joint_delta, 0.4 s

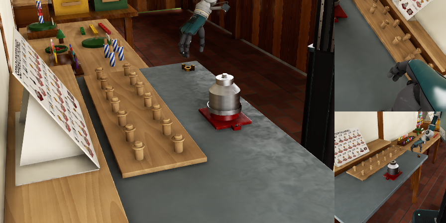R joints 36 109 -110 125 -49 -28 134, 204 -417 104, 0 -1 -100, 100 -9 0, 69, tips 14 4 124, 24 88 125, 7 89 125, -10 40 66, -21 40 60. Torso joints 825. Base. Camera 1467 656 615, -65 -63 -42, -68 73 -4

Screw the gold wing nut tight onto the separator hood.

R566484362371293483734500t500500500i500500500m500500500r500500500l500500500 B500500500
